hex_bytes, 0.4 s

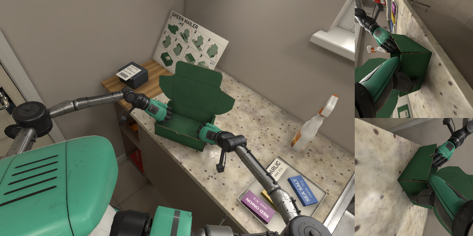R 182 769 556, 28 78 57, -92 4 40, 9, tips 15 46 124, 21 70 125, 4 70 124, -12 69 121, -27 71 109. L -20 764 663, 33 76 56, -80 -8 59, 3, tips 17 -37 124, 22 -57 126, 3 -54 124, -12 -50 121, -27 -52 109. Base. Camera 1708, 4 76 65, 100 -5 0

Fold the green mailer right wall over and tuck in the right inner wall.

81C7FB8207F77E87EFFFF800800800800800800800800800800800800800800800800800800800800800FFF800800800800800800800800800800800800800800800800800800
